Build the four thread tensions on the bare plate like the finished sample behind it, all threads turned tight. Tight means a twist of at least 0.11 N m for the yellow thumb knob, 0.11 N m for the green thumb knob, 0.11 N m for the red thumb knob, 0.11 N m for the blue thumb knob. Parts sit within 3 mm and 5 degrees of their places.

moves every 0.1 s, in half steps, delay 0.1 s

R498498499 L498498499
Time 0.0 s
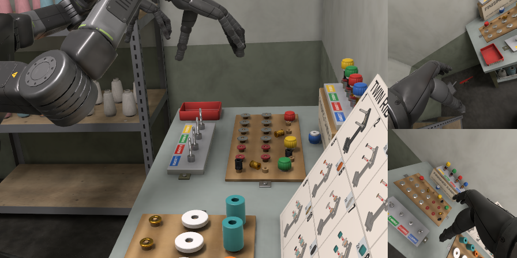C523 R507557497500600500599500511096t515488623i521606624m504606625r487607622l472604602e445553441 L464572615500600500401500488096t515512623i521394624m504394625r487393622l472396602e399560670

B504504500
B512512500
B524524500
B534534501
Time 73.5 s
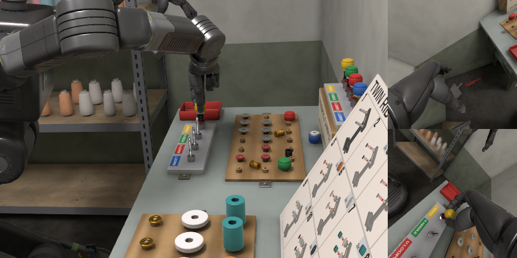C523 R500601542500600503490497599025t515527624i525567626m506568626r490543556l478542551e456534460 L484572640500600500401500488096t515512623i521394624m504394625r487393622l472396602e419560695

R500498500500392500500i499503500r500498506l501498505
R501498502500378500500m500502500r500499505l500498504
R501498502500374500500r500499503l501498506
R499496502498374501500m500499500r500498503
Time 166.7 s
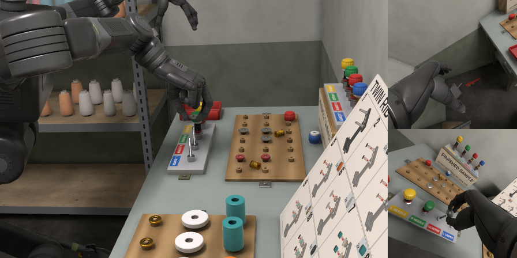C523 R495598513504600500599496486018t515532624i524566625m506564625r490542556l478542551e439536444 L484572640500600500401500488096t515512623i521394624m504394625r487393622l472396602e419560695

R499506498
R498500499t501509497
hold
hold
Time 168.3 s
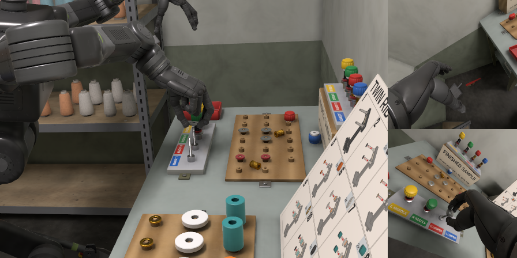C523 R495601513504600499599496486019t515531624i524565625m507564625r490543556l478542551e440539444 L484572640500600500401500488096t515512623i521394624m504394625r487393622l472396602e419560695

R497510497
R498512499
R498520499
R498530501
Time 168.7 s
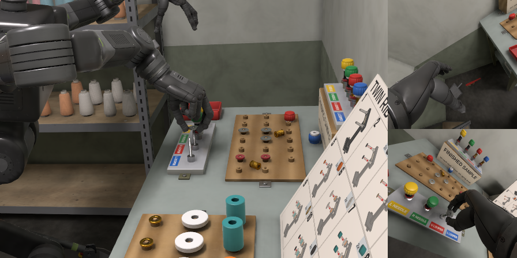C523 R495604513504600499599496486019t515531624i524565625m507564625r490543556l478542551e440540444 L484572640500600500401500488096t515512623i521394624m504394625r487393622l472396602e419560695

R498540501
R498540501
R498532501
R498520499
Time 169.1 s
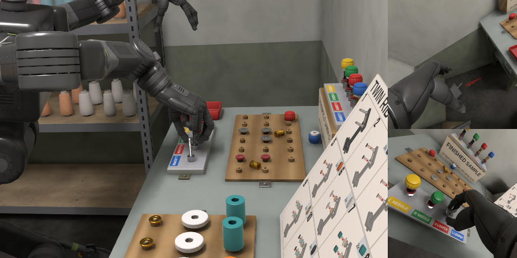C523 R495611513504600499599496486019t515531624i524565625m507564625r490543556l478542551e442543444 L484572640500600500401500488096t515512623i521394624m504394625r487393622l472396602e419560695

R498510499
hold
hold
hold
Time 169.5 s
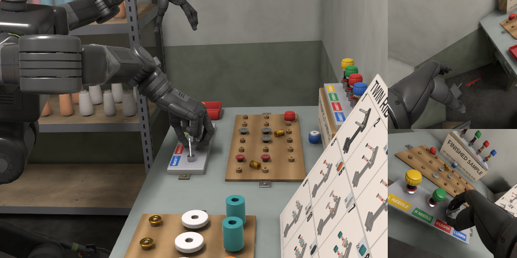C523 R495613513504600499599496486019t515531624i524565625m507564625r490543556l478542551e443544444 L484572640500600500401500488096t515512623i521394624m504394625r487393622l472396602e419560695

Rt501504499i499497499m500499500
Rt500501500i500499500m500499500
Rt500499500i500501500m500501500
Rt500498500i500502500m500502500
Rt500498500i500502500m500503500
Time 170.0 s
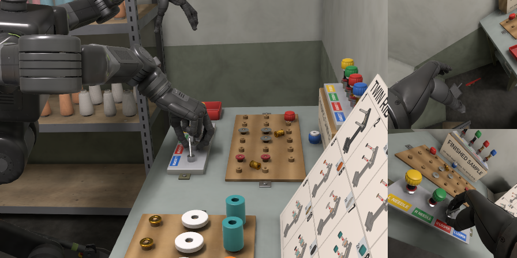C523 R495613513504600499599496486021t515529624i524567625m507564625r490543556l478542551e443544444 L484572640500600500401500488096t515512623i521394624m504394625r487393622l472396602e419560695

Rt500497500i500503500m500503500
Rt500497500m500503500r500499501l500499501
Rt500497500i500501500r500500503l501498504
Rm500502500r500498506l500499503
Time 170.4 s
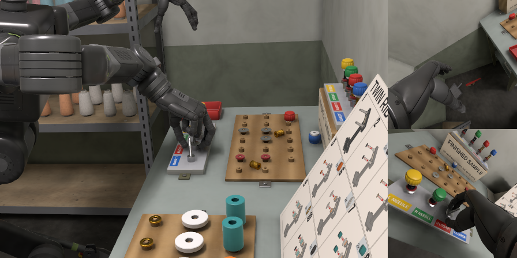C523 R495613513504600499599496486028t515526624i524570625m507568625r490543556l478542551e443544444 L484572640500600500401500488096t515512623i521394624m504394625r487393622l472396602e419560695

Rt500498500r500499504l501498506
Rr500497504l500500503
Rr500498504l500500503
Rl500500502
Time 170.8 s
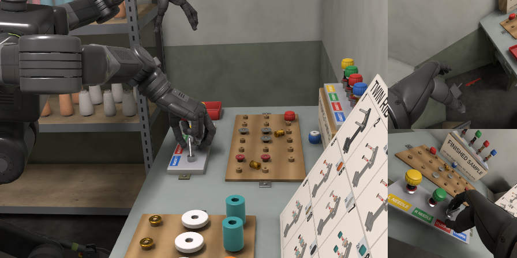C523 R495613513504600499599496486030t515524624i524569625m507570625r490540562l478540557e443544444 L484572640500600500401500488096t515512623i521394624m504394625r487393622l472396602e419560695

hold
Rr500501501
R498496501t500498500i500502500m500502500r500501501l501500501
R498484501r500501501
R501468502l501499501
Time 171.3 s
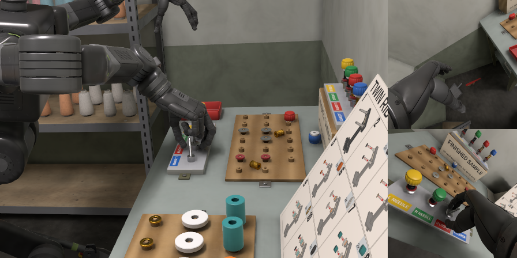C523 R495613513504600499599496485032t515523624i524570625m507570625r490540565l479540559e443544444 L484572640500600500401500488096t515512623i521394624m504394625r487393622l472396602e419560695

R506442505
R518428513
R548438536
R579462556
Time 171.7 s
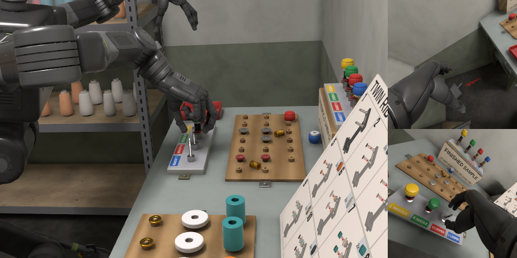C523 R498602514504600500599496486034t515522624i524571625m507571625r490540566l479539560e442541445 L484572640500600500401500488096t515512623i521394624m504394625r487393622l472396602e419560695

R597488568
R600502571
R594514566
R581522557e559502574
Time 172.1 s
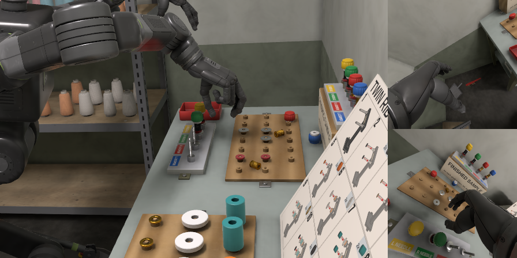C523 R516600527503600499599497486034t515522624i524571625m507571625r490540566l479539560e455536458 L485573640500600500401500488096t515512623i521394624m504394625r487393622l472396602e419560695

R554536536
R526542517
R507536504
R502520499
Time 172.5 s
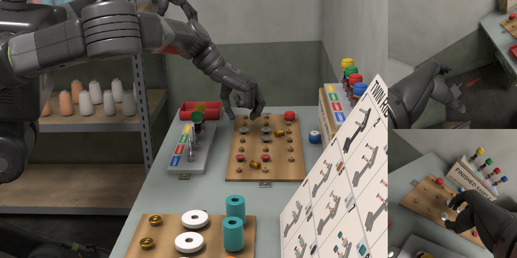C523 R526607534503600499599497486034t515522624i524571625m507571625r490540566l479539560e464538469 L484573640500600500401500488096t515512623i521394624m504394625r487393622l472396602e419560695

hold
R498502499
hold
hold
hold
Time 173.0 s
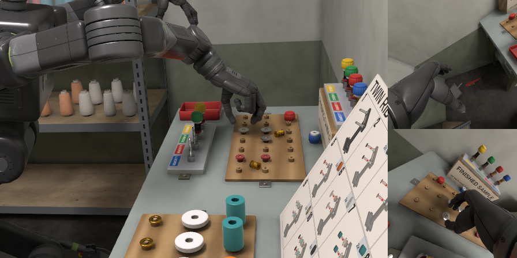C523 R526609534504600499599496486034t515522624i524571625m507571625r490540566l479539560e465539470 L484572640500600500401500488096t515512623i521394624m504394625r487393622l472396602e419560695

R498508499
R498516499
R498526499
R498526499
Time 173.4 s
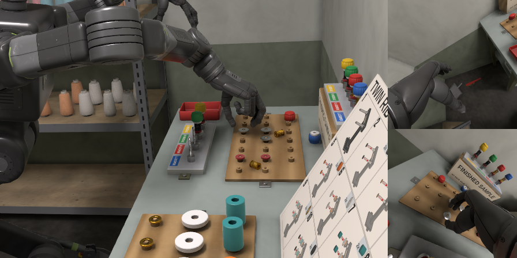C523 R526612534504600499599496486034t515522624i524571625m507571625r490540566l479539560e465540470 L484572640500600500401500488096t515512623i521394624m504394625r487393622l472396602e419560695

R498520499
R498510499
hold
R499500498
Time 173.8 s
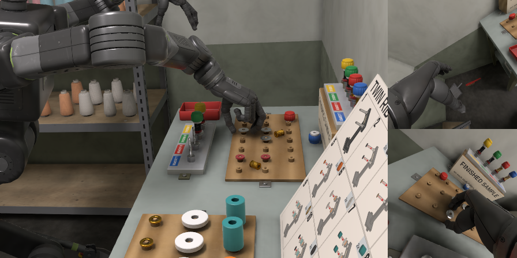C523 R526615534504600499599496486034t515522624i524571625m507571625r490540566l479539560e466542470 L484572640500600500401500488096t515512623i521394624m504394625r487393622l472396602e419560695

hold
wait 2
Rt500506500i500495500m500495500
R498498499500502500500t500511500i500489500m500489500
Rt500504500i500499500m500499500
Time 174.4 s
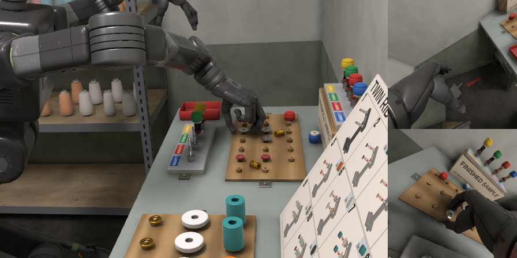C523 R526616534504600499599496486032t515523624i524569625m507569625r490540566l479539560e466542470 L484572640500600500401500488096t515512623i521394624m504394625r487393622l472396602e419560695

Rt501511498i499497499m499497499r500500498l500500498
Rt502516496i499495498m499496498r500500497l500500497
R500498500t501516496i499492498m499492498l501500497
R498488501i499492498r500500497l501501497
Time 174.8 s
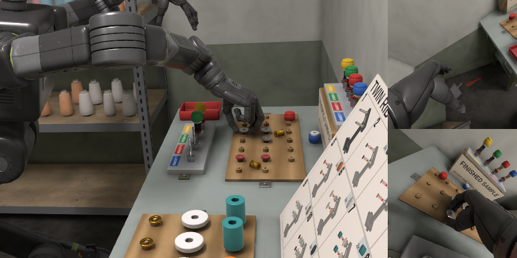C523 R526616534504600499599496485020t515530624i524565625m506565624r490540564l479539557e466542470 L484573640500600500401500488096t515512623i521394624m504394625r487393622l472396602e419560695

R498474501500498500500t501512497r500500497
R498450499l500500498
R492436494r500500497l500500498
R466434477l500500498
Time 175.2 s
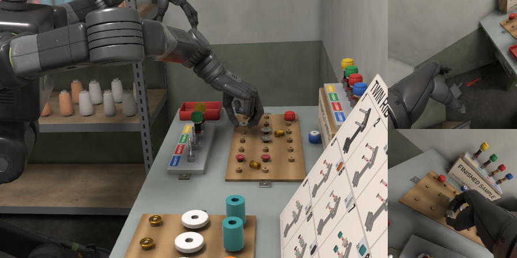C523 R526610534504600499599496486018t515531624i524564625m506564625r490540561l479540555e465541470 L484573640500600500401500488096t515512623i521394624m504394625r487393622l472396602e419560695

R437446456e453474447
R414466440t500512496r500501498l500501498e439486428
R406482436e434500423
R406492436e429510423
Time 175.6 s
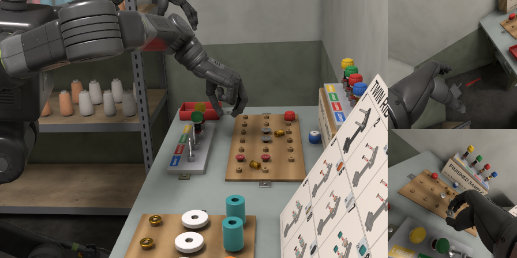C523 R514601526504600500599496486018t515531624i524564625m506564625r490540558l479540552e457536460 L484572640500600500401500488096t515512623i521394624m504394625r487393622l472396602e419560695

R414494442r500501499l500501499
R430496452
R446498464
R467502478r499501499
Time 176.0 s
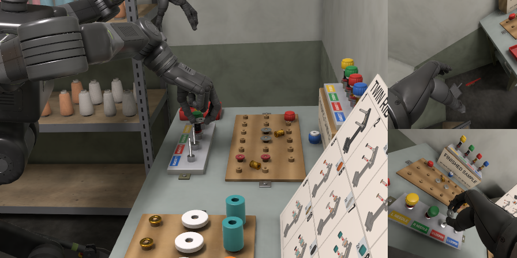C523 R498600515504600500599496486018t515531624i524564625m506564625r490541557l478541551e444539447 L484572640500600500401500488096t515512623i521394624m504394625r487393622l472396602e419560695

R484504488
R494502495
hold
hold
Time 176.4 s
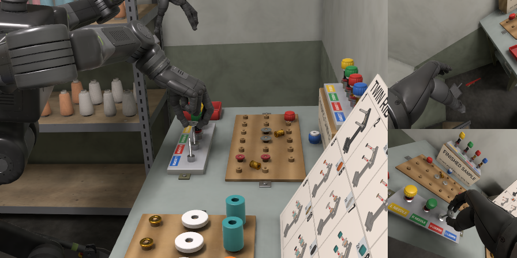C523 R495601513504600499599496486018t515531624i524564625m506564625r490542556l478542551e440541443 L484573640500600500401500488096t515512623i521394624m504394625r487393622l472396602e419560695

hold
R498502501
R496508501
R496512501
R498514501
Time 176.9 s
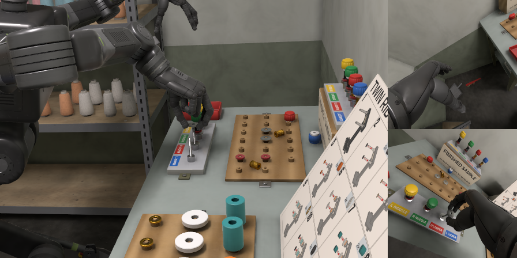C523 R495602513503600499599497486018t515531624i524564625m506564625r490542556l478542551e440541444 L484572640500600500401500488096t515512623i521394624m504394625r487393622l472396602e419560695

R498522501
R498532501
R498540501
R498538501
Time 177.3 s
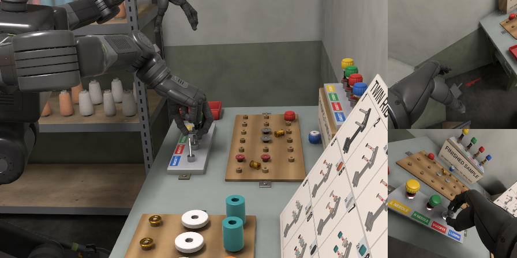C523 R495607513503600499599497486018t515531624i524564625m506564625r490542556l478542551e442543444 L484572640500600500401500488096t515512623i521394624m504394625r487393622l472396602e419560695

R498526499e508506506
R498514501e505500503
Re503498503
hold
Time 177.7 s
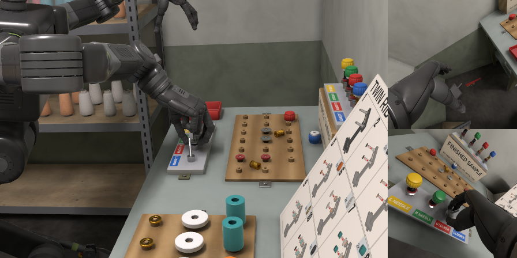C523 R495612513504600499599496486018t515531624i524564625m506564625r490542556l478542551e443544444 L484572640500600500401500488096t515512623i521394624m504394625r487393622l472396602e419559695

hold
hold
Rt500509498i499495499m501496498
R498500499500498500500t500503500i500498500m500499500
Rt500499500i500501500m500501500
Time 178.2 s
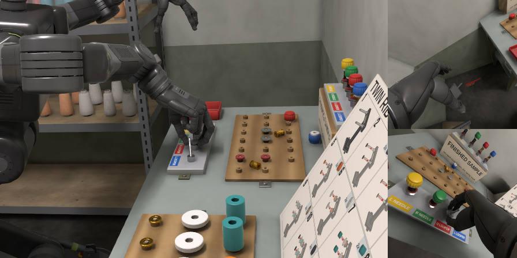C523 R495612513503600499599496486018t515531624i524564625m506564625r490542556l478542551e443544445 L484572640500600500401500488096t515512623i521394624m504394625r487393622l472396602e419560695

Rt500499500i500501500
Rt500498500i500502500m500502500
R500496500t500498500i500503500m500503500
R500486500t500497500i500503500m500503500
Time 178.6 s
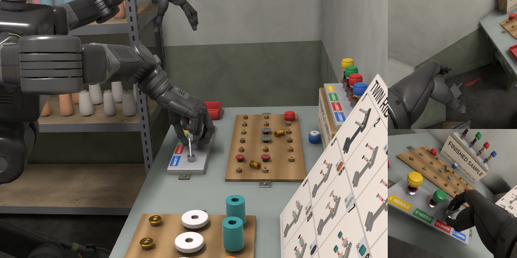C523 R495612513503600499599497486022t515529624i524566625m506566625r490542556l478542551e443544444 L484572640500600500401500488096t515512623i521394624m504394625r487393622l472396602e419560695

R498470501500502500500r500499501l500499501
R498444499t500497500r500499504l500499504
R501424498m500501500l500499503
R523428485r500499507l501499505
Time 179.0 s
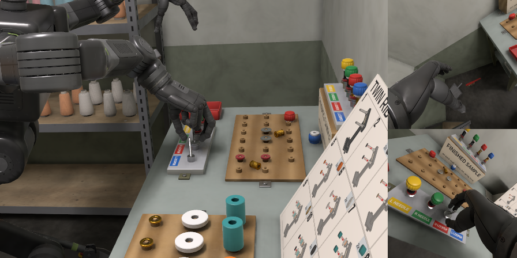C523 R495607513503600499599497486028t515526624i524569625m506569625r490541558l478541552e442543444 L484572640500600500401500488096t515512623i521394624m504394625r487393622l472396602e419560695

R545450470l501499504
R568494453i500501500r500499505l501499504e490502493
R580526445t501499500r500500502
R578546446r500500501
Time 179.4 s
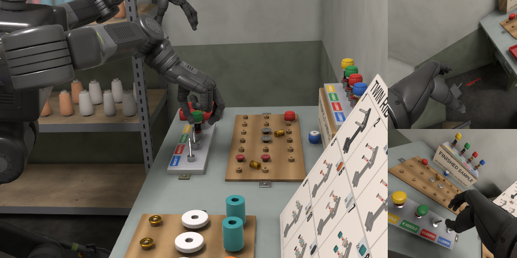C523 R503598509503600499599497486030t514525624i524569625m506569625r490540564l479539558e439541443 L484572640500600500401500488096t515512623i521394624m504394625r487393622l472396602e419560695

R569546453m501500500r500500501l500500501
R554538463
R540528472
R524516483
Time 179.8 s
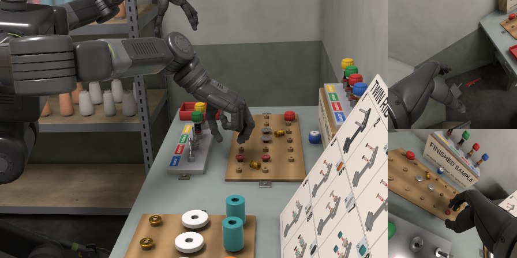C523 R517606499503600499599497486031t515524624i524570625m506569625r490540566l478539559e441544443 L484572640500600500401500488096t515512623i521394624m504394625r487393622l472396602e419560695

R512508490
hold
hold
R498498501
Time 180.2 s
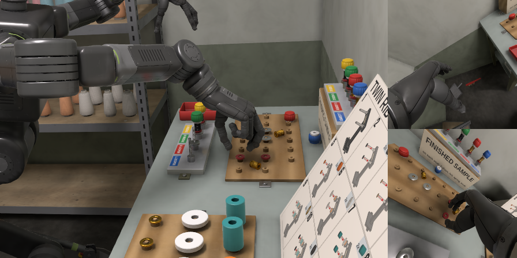C523 R520609497503600499599497486031t515524624i524570625m507569625r490540566l478539559e441545443 L484572640500600500401500488096t515512623i521394624m504394625r487393622l472396602e419560695

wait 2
R498506501t500502500i500499500m500499500
R498516501t500507499i499497499m499497499r500500498l501500499
R498526501t500502500i500499500m500499500r500501500l501500500
R498528501t500506499i499497500m500497500r500500498l501500499
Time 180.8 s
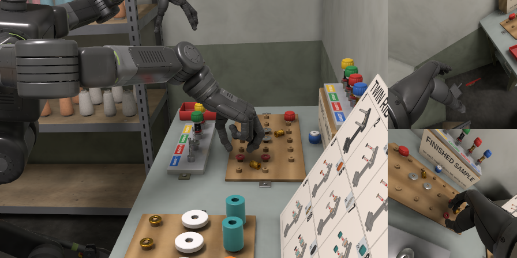C523 R520611497503600499599497486028t515526624i524569625m506568625r490540566l478539559e442546443 L484572640500600500401500488096t515512623i521394624m504394625r487393622l472396602e419560695

R498520501t500497501i500501501m500501501r500500501l500500501
R498512501
hold
Rm500501500
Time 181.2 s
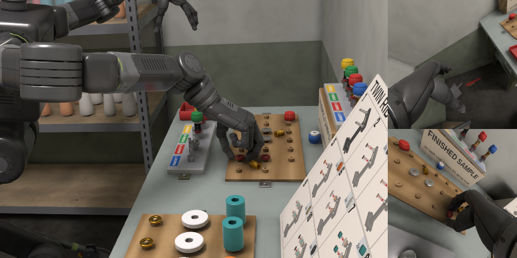C523 R520615497503600499599497486026t515527624i523568625m506568625r490540566l479539559e443547444 L484572640500600500401500488096t515512623i521394624m504394625r487393622l472396602e419560695

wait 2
Rt500506500i500494500m500494500
R498498499499502498500i500489500m500489500
Rt500506500i500494500m500493500
Rt500505500i500494500m500495500
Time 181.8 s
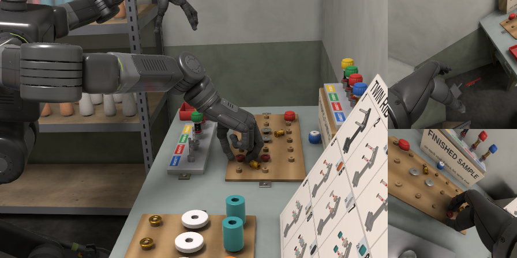C523 R520615497503600499599496485020t515529625i524564626m506564626r490540566l479539560e443547444 L484572640500600500401500488096t515512623i521394624m504394625r487393622l472396602e419560695

R498498501t500504499i500498499m500500499
R498496501t501509497i499495498m500497498r500500498l500500498
R498488501t501514495i499493497m500494497r500500497l501500497
R497476503500498500500t501514495
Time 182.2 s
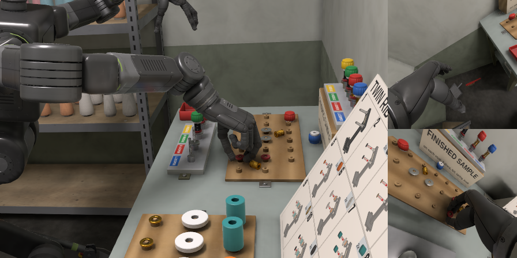C523 R520615497504600499599496485015t515531625i524561626m506561625r490540566l479539559e443547443 L484572640500600500401500488096t515512623i521394624m504394625r487393622l472396602e419560695

R481462512t501514496i499493498m500493498r500500497l501501497e491484496
R461452524t502513496m499493497r500500497e486480496 Le498496501
R437446539l500500498
R423450550i498492498r500500497l500500498
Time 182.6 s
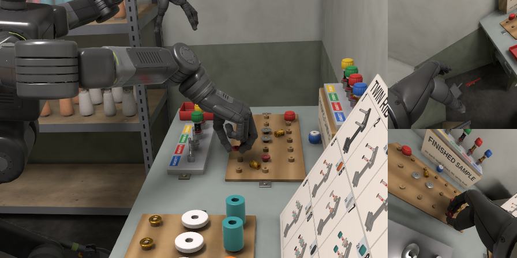C523 R517609499504600499599496486013t515533624i524560625m507561625r490540562l479540556e441545443 L484572640500600500401500488096t515512623i521394624m504394625r487393622l472396602e419559695

R416450556
R420458553r500501497l500501498
R431474543
R447488534r500501498l500501498
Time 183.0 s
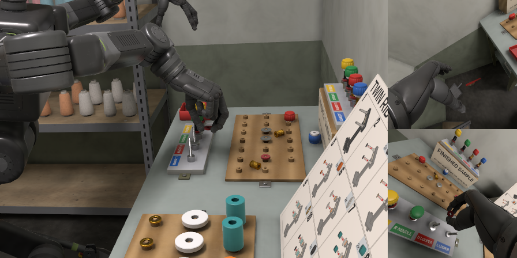C523 R502600509504600499599496485013t515532624i524560626m506560625r490540559l479540554e439542442 L484572640500600500401500488096t515512623i521394624m504394625r487393622l472396602e419559695

R468500520501500502500
R488504508
R496506501m500494498r500501499l500501499
hold
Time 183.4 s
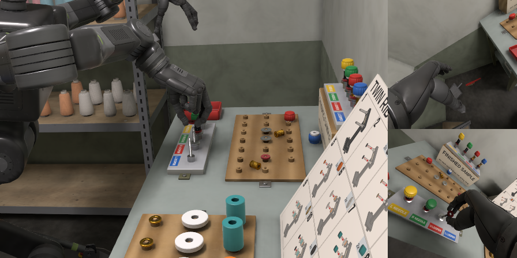C523 R495600513504600499599496485013t515532624i523560626m506560625r490541557l478541552e440541443 L484573640500600500401500488096t515512623i521394624m504394625r487393622l472396602e419559695

hold
Ri499492497r499501499
hold
R500500500
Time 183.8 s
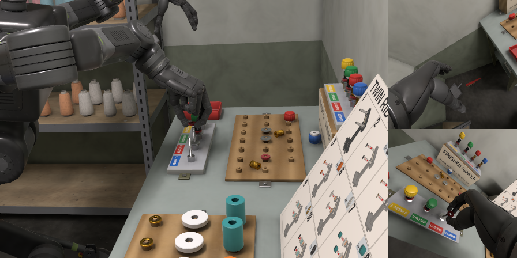C523 R495600513504600499599496486013t515532624i524560626m506560625r490542556l478542551e440541443 L484572640500600500401500488096t515512623i521394624m504394625r487393622l472396602e419559695

R500504500e500494500
R500508500t501511497i499494498m500495498r500501500
R498510501t501509497i499495498m501496498
R498514501
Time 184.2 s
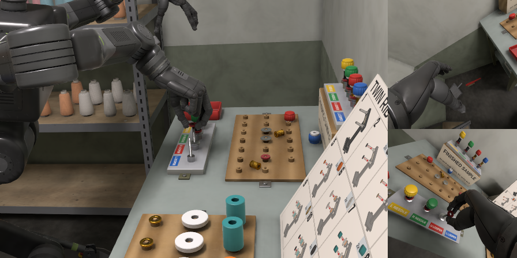C523 R496601513503600499599497485013t515532624i524560625m506560625r490542556l478542551e441540444 L484573640500600500401500488096t515512623i521394624m504394625r487393622l472396602e419559695

R498524501
R498530501t501510498
R498534501
R498528501
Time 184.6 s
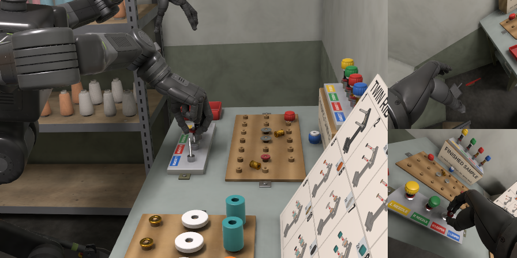C523 R496606513503600499599496486014t515532624i524560625m507560625r490543556l478542551e442542444 L484572640500600500401500488096t515512623i521394624m504394625r487393622l472396602e419559695

R498518499
Rt502511497
R498502501
R498500501
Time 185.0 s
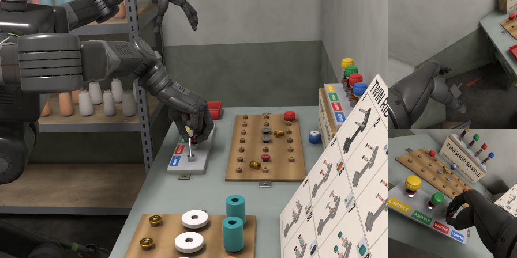C523 R496610513504600499599496486014t515532624i524560625m507560625r490543556l478542551e443544444 L484572640500600500401500488096t515512623i521394624m504394625r487393622l472396602e419559695

Rt502512496i498494498
Rt502513496i498493498m499495499
Rt501511497i499495499m499496499
Rt500503499i500498499m500499499
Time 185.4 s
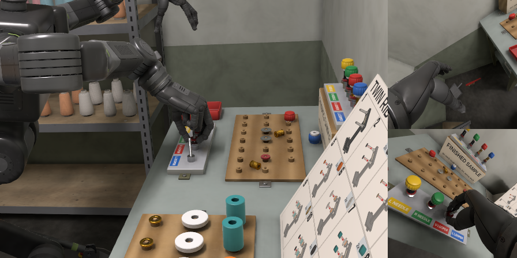C523 R496610513504600499599496485013t515532624i524560625m507560625r490543556l478542551e443544444 L484572640500600500401500488096t515512623i521394624m504394625r487393622l472396602e419559695

R498500499500502500500t500499500i501500500m501501500
Rt500498500i500501500
Rt500498500i500502500m500502500
Rt500498500i500503500m500503500
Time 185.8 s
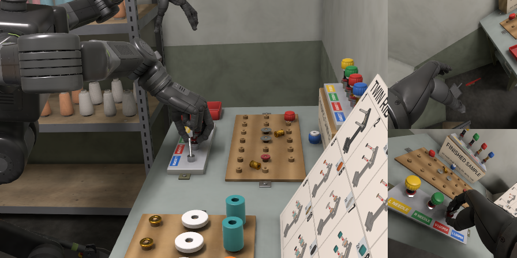C523 R496610513504600499599496485016t515530624i524561625m507561624r490543556l478542551e443544444 L484572640500600500401500488096t515512623i521394624m504394625r487393622l472396602e419559695

R498498501t500496500i500505500m500506500r500499501l500499501
R498490501t500497500m500506501r500500503l500500503
R500482500500498500500m500506501r500498506l500499504
R500472500m500502501r500499504l501498506
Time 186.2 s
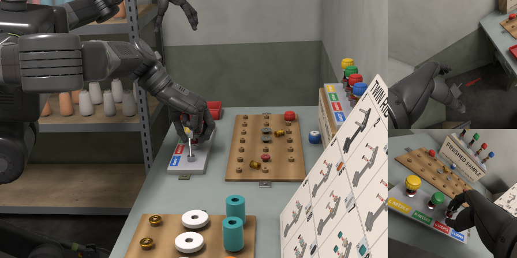C523 R495610513503600499599496485024t515527624i524566625m507566625r490542557l478541552e443544444 L484572640500600500401500488096t515512623i521394624m504394625r487393622l472396602e419559695

R498470499i499501500m499500500r500497504
R498476499r500498503l501499502
R498486501m500499500r500499503l500500502
hold
